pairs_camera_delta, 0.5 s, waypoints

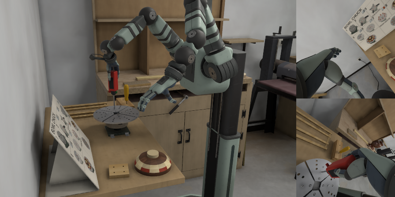R -197 -111 1489, 0 96 27, 18 -27 95, 35, tips 19 16 104, 16 65 105, 2 63 104, -10 62 102. L 34 33 966, 0 95 31, 88 -15 45, 81, tips 13 31 88, 18 -110 90, 4 -111 90, -11 -111 88. Base. Camera 654, 1 -95 -32

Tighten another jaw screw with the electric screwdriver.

R: position x=-1 y=-2 z=-3 rotation rx=+0.2 ry=-14.4 rz=-5.0 grip=-15 thumb thumb_x=-3 thumb_y=+27 thumb_z=-9 index index_x=+1 index_y=-19 index_z=-5 middle middle_x=+0 middle_y=-7 middle_z=-2 ring ring_x=+0 ring_y=-5 ring_z=-1 | L: position x=+0 y=+0 z=+0 rotation rx=-0.1 ry=+0.0 rz=+0.0 thumb thumb_x=+0 thumb_y=+0 thumb_z=+0 index index_x=+0 index_y=+0 index_z=+0 middle middle_x=+0 middle_y=+1 middle_z=+0 ring ring_x=+0 ring_y=+0 ring_z=+0 | base forward=+0 left=+0 turn_left=+0.0
